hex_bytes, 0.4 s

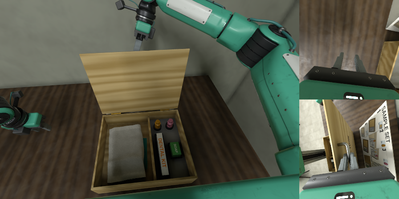R -57 287 484, -31 91 -29, -9 27 96, 10. L -455 517 287, -2 97 25, 100 0 10, 36. Base. Head -6 49. Camera 686, 0 75 66, 100 0 0

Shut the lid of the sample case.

7A03E99058797F4823ECB808806808800800800ABC800800800800800
